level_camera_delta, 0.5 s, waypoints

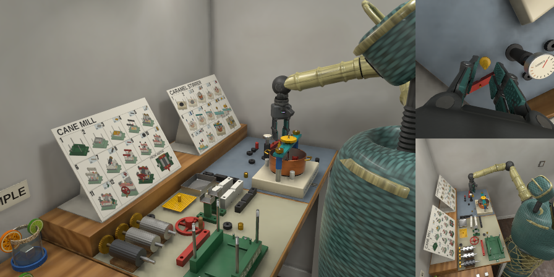R 317 542 1510, 0 100 -1, -99 0 -11, 32. Base. Camera 632, -1 34 94, 100 3 0

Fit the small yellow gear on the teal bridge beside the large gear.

R499546500500500500500 B500500500
